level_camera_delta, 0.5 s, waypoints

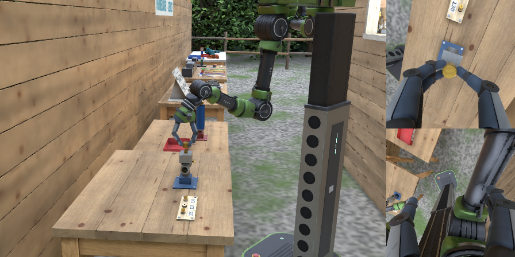R 555 -37 2306, -4 100 1, 86 3 51, 126, tips 0 -75 146, 12 74 147, -12 74 147. L -27 508 1616, 3 98 -19, -99 0 -16, 18, tips 0 18 145, 12 -17 147, -12 -18 147. Base. Camera 1544, 0 27 96, 100 -1 0

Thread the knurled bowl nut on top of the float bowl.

R500500500 L501504500503500496485t500492498i500507498m500509497 B500500500
